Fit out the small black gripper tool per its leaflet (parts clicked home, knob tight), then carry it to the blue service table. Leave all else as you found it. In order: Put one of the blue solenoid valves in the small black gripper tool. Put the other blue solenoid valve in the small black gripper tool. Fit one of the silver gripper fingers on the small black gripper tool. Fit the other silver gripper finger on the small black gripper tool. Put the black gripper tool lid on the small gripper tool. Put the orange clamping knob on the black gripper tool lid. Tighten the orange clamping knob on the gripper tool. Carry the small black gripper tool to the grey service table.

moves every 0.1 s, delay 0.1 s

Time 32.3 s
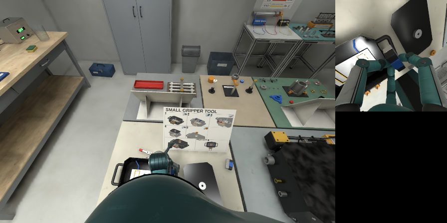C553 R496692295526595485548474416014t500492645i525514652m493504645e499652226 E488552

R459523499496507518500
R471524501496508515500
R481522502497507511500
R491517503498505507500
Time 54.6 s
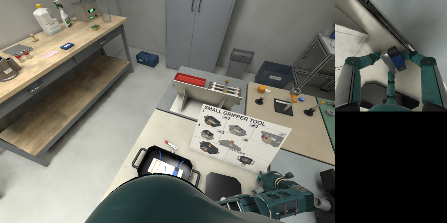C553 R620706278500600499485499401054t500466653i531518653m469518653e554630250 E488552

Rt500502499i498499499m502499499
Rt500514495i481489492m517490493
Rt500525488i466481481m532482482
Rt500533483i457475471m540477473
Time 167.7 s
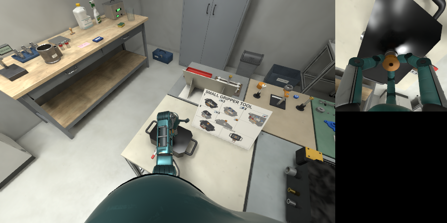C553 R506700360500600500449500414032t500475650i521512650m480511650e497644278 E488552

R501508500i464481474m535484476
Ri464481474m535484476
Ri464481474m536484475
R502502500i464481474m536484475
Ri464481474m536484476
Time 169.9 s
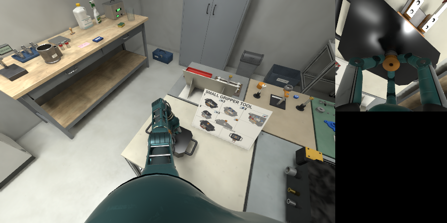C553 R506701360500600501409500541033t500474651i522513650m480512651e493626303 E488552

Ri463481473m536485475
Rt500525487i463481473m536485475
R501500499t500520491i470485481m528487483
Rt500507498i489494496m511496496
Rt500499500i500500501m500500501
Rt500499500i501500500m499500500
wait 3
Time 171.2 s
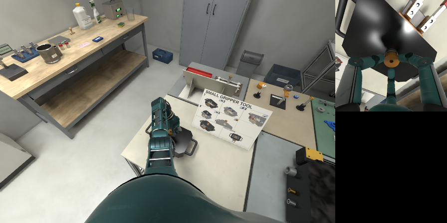C553 R506696360501600505407499536035t500474650i523513650m479512650e493631297 E488552

R500494500512487495500t500498501i502501501m496502501
R499496500513487495500t500497502i503502502m495503502
R500497500513487496500t500496502m495503502
R500497500512486496500i503502501
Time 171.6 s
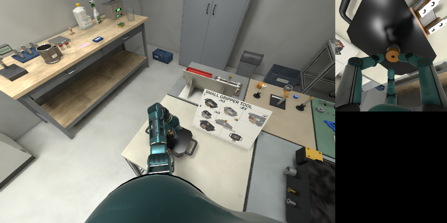C553 R506694360505597524402501518042t500471652i525514652m475514652e492641284 E488552

R500496500512486495500
R500497499512487495500t500499500
R500497498513487496500
R500498498513487496500
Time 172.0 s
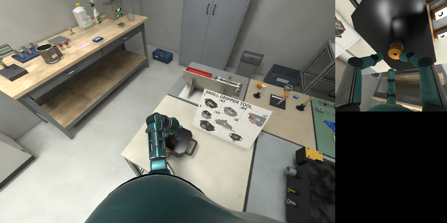C553 R506692360505590543400507496045t500469652i527516652m474515652e493647271 E488552

R500499498513487495500
R500501498512488495500
R500507498508491497500
R499512500504495499500
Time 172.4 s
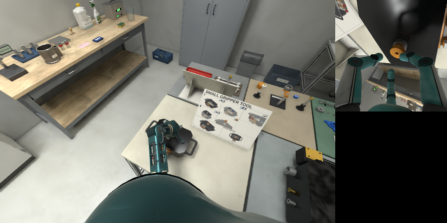C553 R506693360503583555402514483045t500469652i527516652m474515652e494651260 E488552

R495510507
R491508514i503502502
R495506521
R503505522i507504504
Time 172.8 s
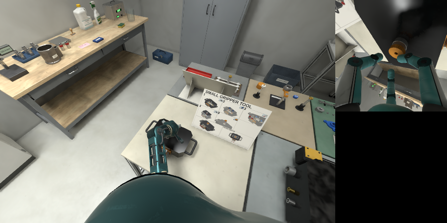C553 R504694365502582557403515482041t500469652i521512649m474515652e494650264 E488552

R513505516i509505505
R519505507i510506505
R520506496i511507505
R516506487i512507505
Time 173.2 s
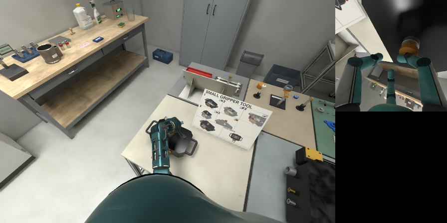C553 R510694368501582557403514482041t500469652i522513651m474515652e496649267 E488552

R508507482i513507504
R498507480i514508504
R488507484i516509504
R482506492i518510505
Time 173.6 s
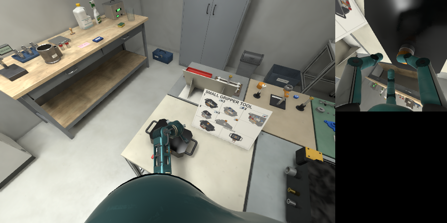C553 R509694361502582557403515482041t500469652i521512651m474515652e495651259 E488552

R480506503i519511505
R483507513i519511504
R492508520i519511504
R503509521i518511504
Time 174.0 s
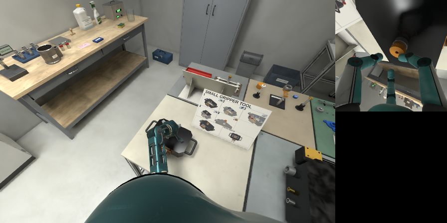C553 R504694366502582557403515482044t500469652i526515652m474515652e494650265 E488552

R514510516
R521511507
R522511495i517510504
R518510487
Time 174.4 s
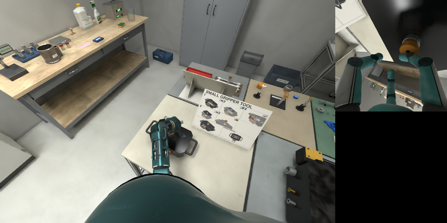C553 R509693369501582557403514482045t500469652i526515652m474515652e496649267 E488552

R512510488
hold
hold
hold
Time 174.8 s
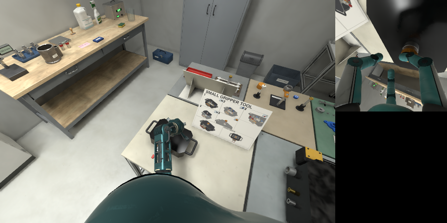C553 R512693366501582557403514482045t500469652i526515652m474515652e497650265 E488552

R501510490
R496511483i518510504
R489510484
R483509491i521512504
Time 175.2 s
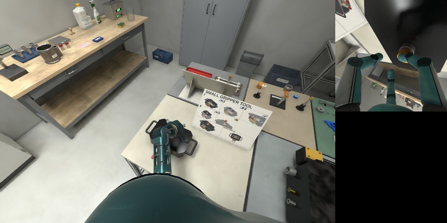C553 R509694362502582557403514482043t500469652i524514652m474515652e495651260 E488552

R481509501
R484509511i522513504
R492510519i522513503
R503511521
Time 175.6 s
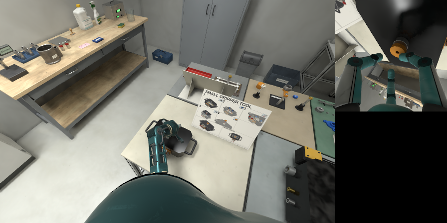C553 R504693366502582557403515482046t500469652i528516652m474515652e494650265 E488552

R514512516
R521512507
R522512495i518510504
R518512486i517510504
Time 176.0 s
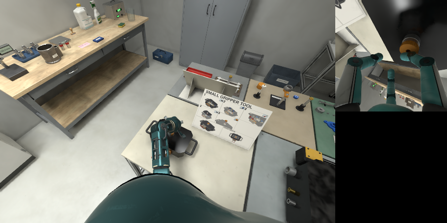C553 R509693369501582557403514482046t500469652i529517652m474515652e496649267 E488552

R509512479
R500511478
R491511483
R484510491
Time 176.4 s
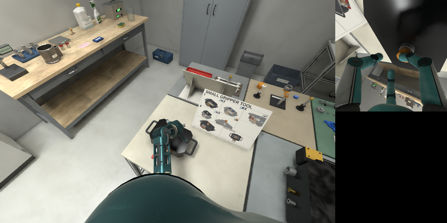C553 R508694362502582557403514482043t500469652i525514652m474515652e495651260 E488552

R482510501
R484510511i522513504
R492510518i522513504
R502511521
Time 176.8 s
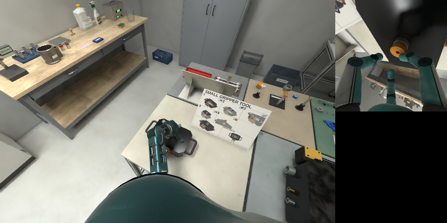C553 R504694367501582557403514482046t500469652i528516652m474515652e494650266 E488552

R513512516
R521512507
R522512495
R518512486
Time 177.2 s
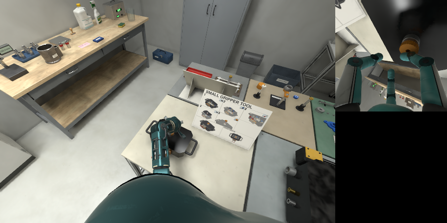C553 R509694369501582557403514482046t500469652i528516652m474515652e496649267 E488552

R509512480i518511504
R501512478
R492511483
R486510489
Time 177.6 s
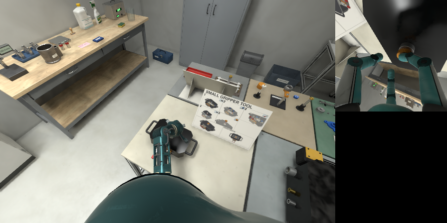C553 R508694362502582558403514482043t500469652i524514652m474515652e495651260 E488552

R482510500
R484510510i523513504
R492510517i523513504
R502511520i523513504
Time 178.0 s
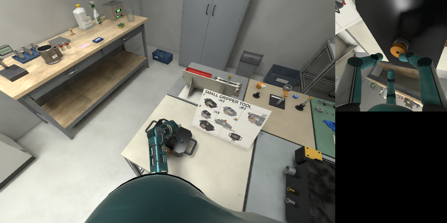C553 R504694366502582557403515482045t500469652i527516653m474515652e494650266 E488552

R513512516
R520513509
R521513497
R518513487i519511504
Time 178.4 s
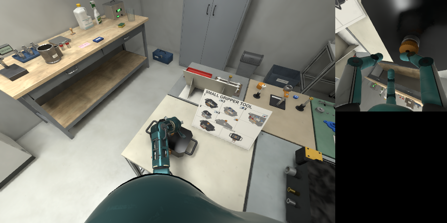C553 R509694369501582557403514482046t500469652i528516653m474515652e496649267 E488552

R509513481
R499512479
R491511483
R484510490499500499500
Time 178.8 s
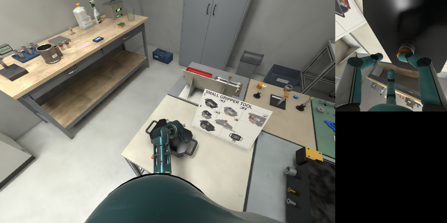C553 R509694362501582558403514482043t500469652i524514653m474515652e495651260 E488552

R482510500i524514503
R483510510i525514503
R491510517i525515503
R500511520i525514503
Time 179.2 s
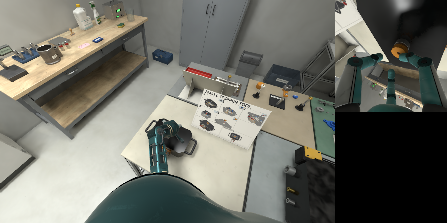C553 R504694366502582557403516481046t500469652i528516652m474515652e493650265 E488552

R509512517
R517514511
R521515501i515509504
R523517493i511506504
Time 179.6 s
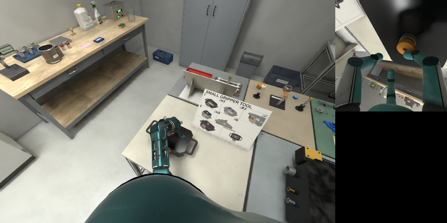C553 R509693369499582557402512481052t500469652i536521652m474515652e497649268 E488552

R523517492i509505505
R523516493i508505505
R522516496499501495500i508504505
Ri509505504
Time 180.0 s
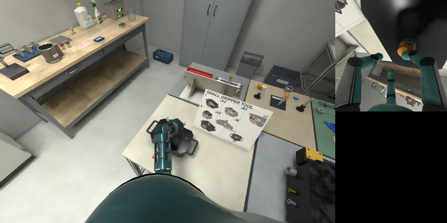C553 R510693367498582557402511482049t500469652i532519654m474515652e497650266 E488552

Ri507504503
R514515500t500497500i509505503m497502500
R515510500498498495500
R514505499497495494500i509505502
